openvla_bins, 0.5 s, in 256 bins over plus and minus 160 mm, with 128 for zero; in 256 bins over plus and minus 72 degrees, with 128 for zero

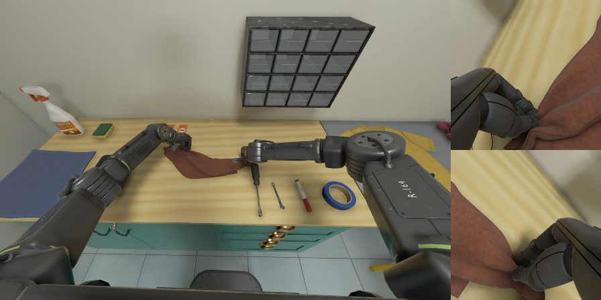R 88 53 747, -1 66 75, -11 -75 66, 0, tips 13 32 105, 18 43 106, 4 42 104, -11 39 102, -23 40 92. L -190 -4 797, 0 66 75, -65 57 -50, 0, tips 12 -34 105, 18 -44 106, 2 -40 105, -11 -39 103, -24 -40 92. Base. Head 2 49. Camera 1500, 0 -66 -75

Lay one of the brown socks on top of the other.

121 113 95 128 128 128 0 128 128 128 128 128 128 128 128 128 128 128 128 128 128 128 125 114 95 128 128 128 0 128 128 128 128 128 128 128 128 128 128 128 128 128 128 128 128 128 128 128 128
